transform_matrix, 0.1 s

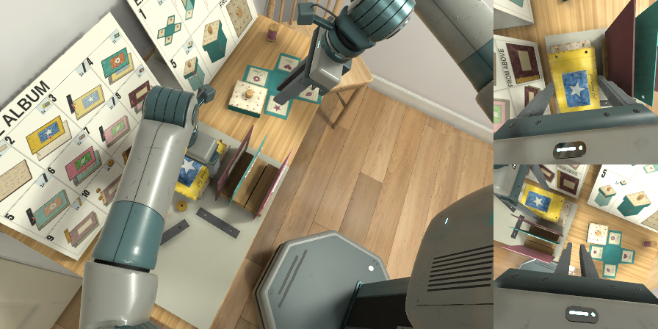R 517 -158 207, 33 6 -94, 27 -96 3, 20. L 629 28 66, 2 -17 -99, -100 -9 0, 109. Base. Camera 433 277 732, 11 -42 -90, -86 -50 13
right matrix: 0.903 0.272 0.333 0.517 0.266 -0.962 0.063 -0.158 0.338 0.031 -0.941 0.207; gripper: 0.020
left matrix: 0.090 -0.996 0.017 0.629 -0.981 -0.092 -0.169 0.028 0.170 -0.001 -0.985 0.066; gripper: 0.109
base: 0.000 0.000 0.000

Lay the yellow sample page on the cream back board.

right matrix: 0.903 0.272 0.333 0.517 0.266 -0.962 0.063 -0.158 0.337 0.032 -0.941 0.206
left matrix: 0.082 -0.997 0.014 0.631 -0.982 -0.083 -0.169 0.011 0.169 0.000 -0.986 0.064; gripper: 0.107
